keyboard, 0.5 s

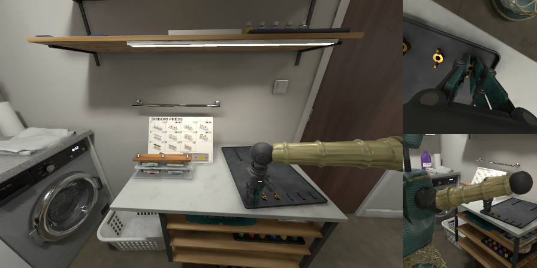R 229 514 430, 0 100 0, -99 0 -13, 12. Base. Camera 540, 0 43 91, 100 0 0

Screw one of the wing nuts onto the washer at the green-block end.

> a44 r61 w12 x5
